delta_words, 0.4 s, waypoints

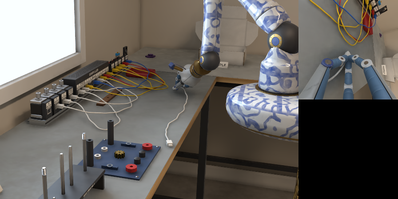R 131 493 1744, -38 57 73, 63 -42 66, 0, tips 0 -8 147, 6 3 147, -7 4 147. Base. Camera 527, 1 31 95, 100 -2 0

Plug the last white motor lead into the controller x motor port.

R left 10 up 16 away 7 tipaway 1 ccw 4 tipleft 1t500505497i493497496m507495496 B500501500
